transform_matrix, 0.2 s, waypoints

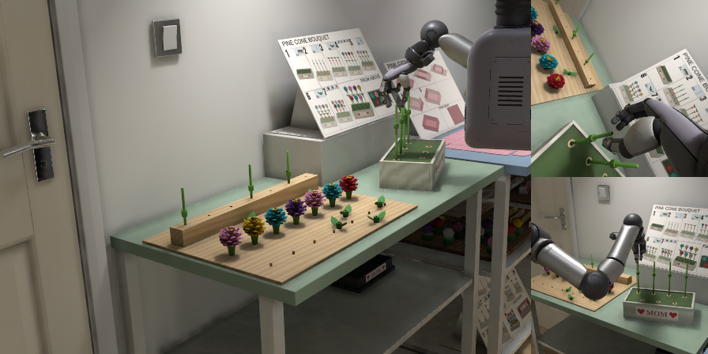R 356 -454 987, 0 -3 -100, 100 2 0, 22, tips 13 22 105, 20 57 105, 5 57 106, -8 34 55. Base. Camera -15 1337 1311, 37 -89 -27, -93 -38 -5
matrix: -0.025 1.000 -0.004 0.356 0.999 0.025 -0.027 -0.454 -0.027 -0.005 -1.000 0.987; gripper: 0.022; thumb: 0.013 0.022 0.105; index: 0.020 0.057 0.105; middle: 0.005 0.057 0.106; ring: -0.008 0.034 0.055
base: 0.000 0.000 0.000

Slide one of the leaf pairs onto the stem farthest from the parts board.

gripper: 0.025; thumb: 0.012 0.018 0.105; index: 0.019 0.063 0.107; middle: 0.005 0.053 0.103
